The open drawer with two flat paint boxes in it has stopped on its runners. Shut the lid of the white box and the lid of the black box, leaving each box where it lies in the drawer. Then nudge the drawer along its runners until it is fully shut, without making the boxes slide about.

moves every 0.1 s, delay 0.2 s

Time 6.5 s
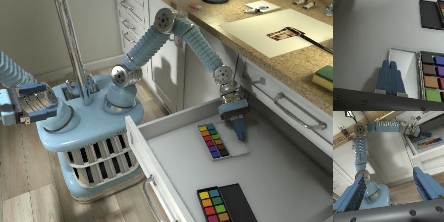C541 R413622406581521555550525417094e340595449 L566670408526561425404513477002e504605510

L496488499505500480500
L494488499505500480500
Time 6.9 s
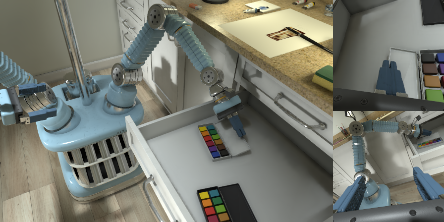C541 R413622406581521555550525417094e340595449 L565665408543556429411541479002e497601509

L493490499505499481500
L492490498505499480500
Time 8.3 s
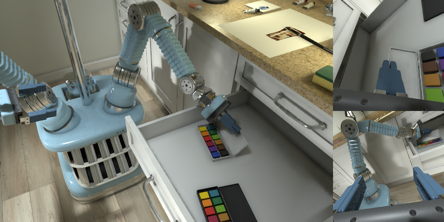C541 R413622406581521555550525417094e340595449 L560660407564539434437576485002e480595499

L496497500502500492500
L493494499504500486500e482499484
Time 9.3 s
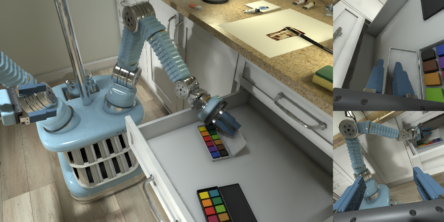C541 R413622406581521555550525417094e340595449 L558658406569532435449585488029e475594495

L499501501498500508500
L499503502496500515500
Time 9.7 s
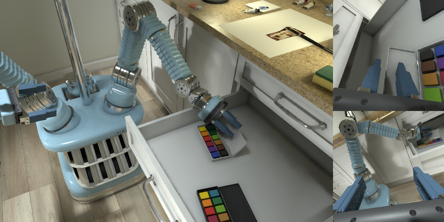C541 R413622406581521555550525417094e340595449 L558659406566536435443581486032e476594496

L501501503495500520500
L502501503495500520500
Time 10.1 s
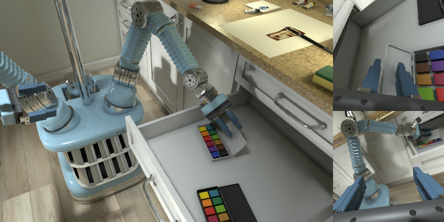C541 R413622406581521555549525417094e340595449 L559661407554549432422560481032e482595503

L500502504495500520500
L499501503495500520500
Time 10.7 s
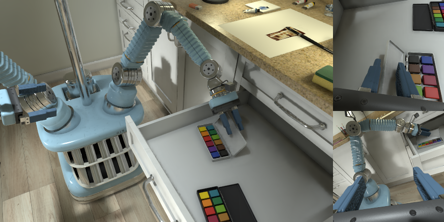C541 R413622406581521555549525417094e340595449 L559662409530560426405519477032e493599511

L491489498496500513500
L490488498
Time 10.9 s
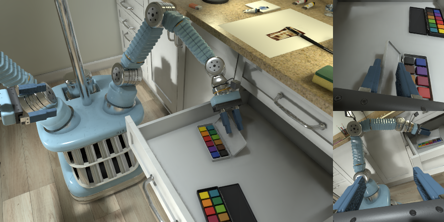C541 R413622406581521555549525417094e340595449 L558661409522561424403506476032e495599511

L486487497
L484487497500500502500
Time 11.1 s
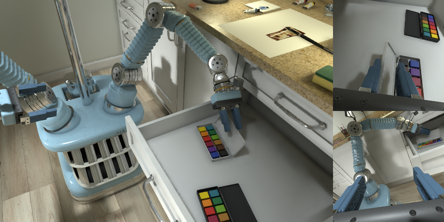C541 R413622406581521555550525417094e340595449 L556659408517561423403497476032e495600511

L483490496498500508500
L484493496496500515500
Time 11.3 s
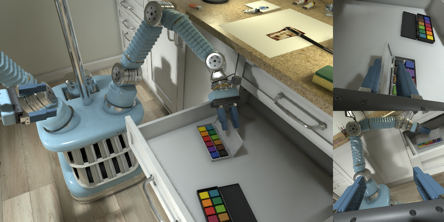C541 R413622406581521555550525417094e340595449 L553657408517561422403497476032e494599512

L484496496495500517500
L482500496496501515500
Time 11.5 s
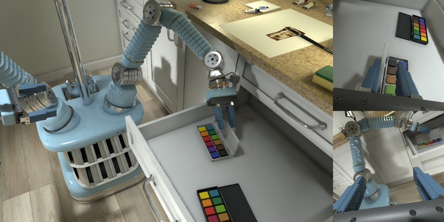C541 R413622406581521555550525417094e340595449 L550655407513561422404489476032e493598512

L481505496497501510500
L482510496499500504500
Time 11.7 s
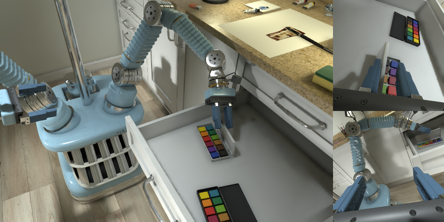C541 R413622406581521555550525417094e340595449 L546655406505559420406477477032e493598512

L484513496
L486514497
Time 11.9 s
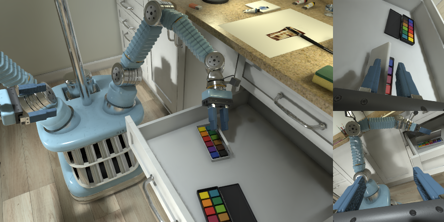C541 R413622406581521555550525417094e340595449 L543657405501558419407470477032e494599512

L491514499
L495511500
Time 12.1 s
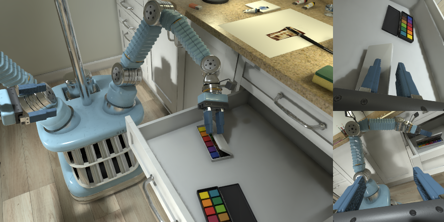C541 R413622406581521555550525417094e340595449 L539660404502558419407471477032e493598512

L496507500
L496505499
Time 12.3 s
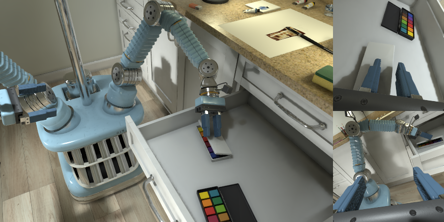C541 R413622406581521555550525417094e340595449 L538663404502558419407471477032e493598512

L497503500
L498502500
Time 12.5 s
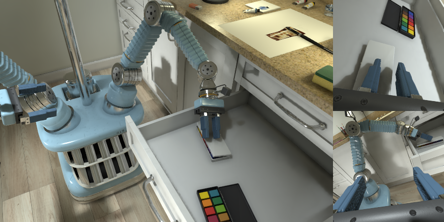C541 R413622406581521555550525417094e340595449 L537664404502558419407471477032e494599512

hold
hold
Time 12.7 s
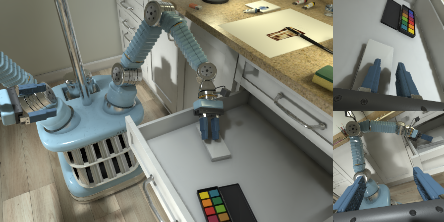C541 R413622406581521555550525417094e340595449 L537665404502558419407471477032e494599512

hold
L502491495
L505484487500500498500
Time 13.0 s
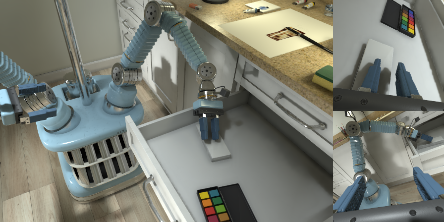C541 R413622406581521555550525417094e340595449 L537665403502558419407471477032e494599512

L510485473500501495500
L516492460500501493500
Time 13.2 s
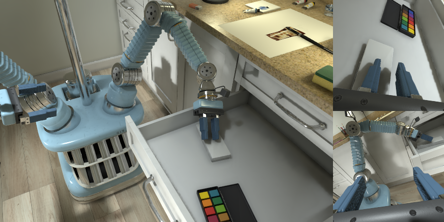C541 R413622406581521555550525417094e340595449 L537665403502559419407471477032e494599511

L519498451501500492500
L520500448501500491500
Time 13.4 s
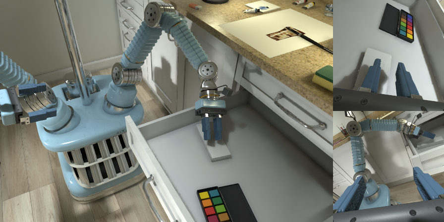C541 R413622406581521555549525417094e340595449 L539661398503558419406474478032e495600508

L520500447500501491500
L521501447500501491500
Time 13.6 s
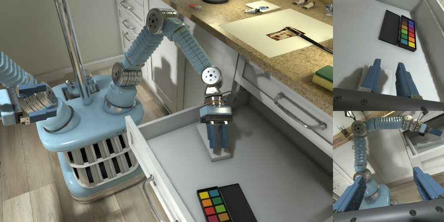C541 R413622406581521555549525417094e340595449 L543661388506559420405479478032e497603499

L522500447500500490500
L521500447499500490500
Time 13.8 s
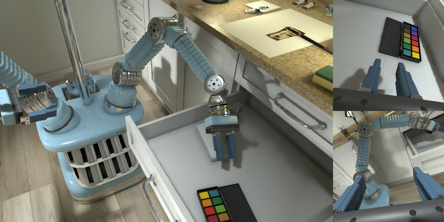C541 R413622406581521555549525417094e340595449 L547662377508559420403485479032e498608488

L519502450499500492500
L517505457499500494500
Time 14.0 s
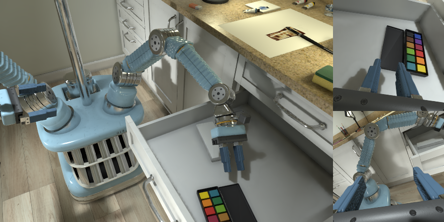C541 R413622406581521555549525417094e340595449 L551662366512559420403491479032e499615478

L511509470
L508512483499499498500
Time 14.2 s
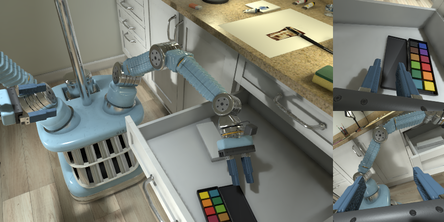C541 R413622406581521555549525417094e340595449 L555663355515558420402497480032e499624467

L504507493
L501502498
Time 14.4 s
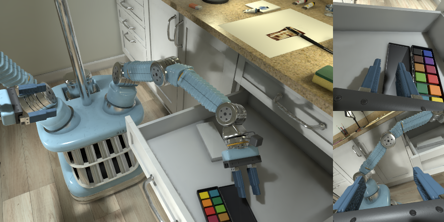C541 R413622406581521555549525417094e340595449 L557665348516558420402499480032e500634460

L500498501
hold
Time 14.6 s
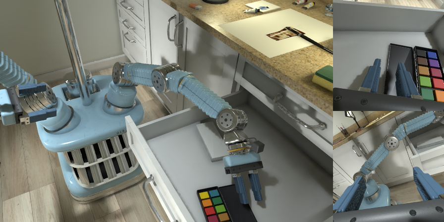C541 R413622406581521555549525417094e340595449 L558668346517558420402500479032e501638458

hold
L500501501
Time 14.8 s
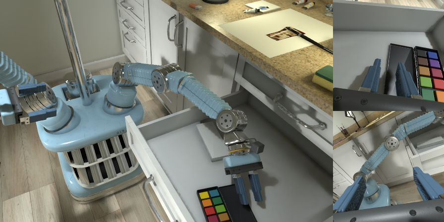C541 R413622406581521555549525417094e340595449 L558668346517557420402500479032e501638458

L499503500
L499505500
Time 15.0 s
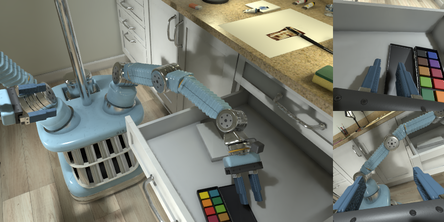C541 R413622406581521555549525417094e340595449 L558668346517557420402500479032e501638458

L499505500
L500504501
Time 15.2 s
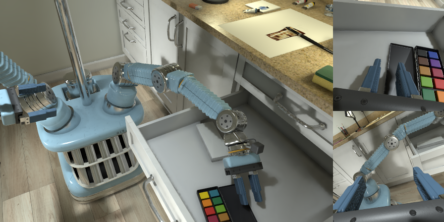C541 R413622406581521555550525417094e340595449 L558668346517557420402500479032e501638458

L500504501
L500504501
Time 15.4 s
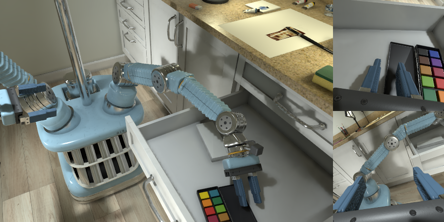C541 R413622406581521555550525417094e340595449 L558670346517557420402500479032e501638458

L499505501
L499505501
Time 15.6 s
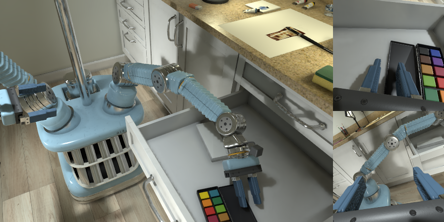C541 R413622406581521555550525417094e340595449 L558671346517557420402500479032e501638458

L500498501
hold
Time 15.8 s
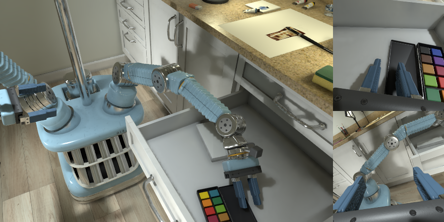C541 R413622406581521555550525417094e340595449 L558672346517557420402500479032e501638458

hold
hold
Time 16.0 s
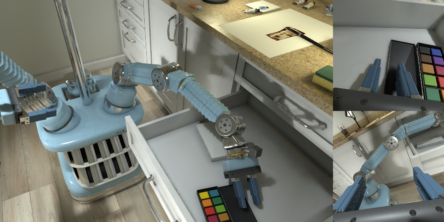C541 R413622406581521555550525417094e340595449 L558672346517557420402500479032e501638458

hold
hold
L499498501
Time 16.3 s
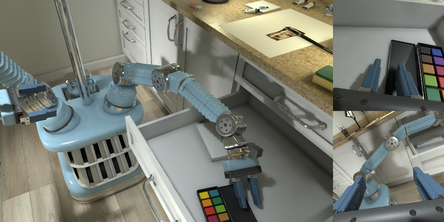C541 R413622406581521555550525417094e340595449 L558672346517557420402500479032e501638458

L499498501500500500468
hold
hold
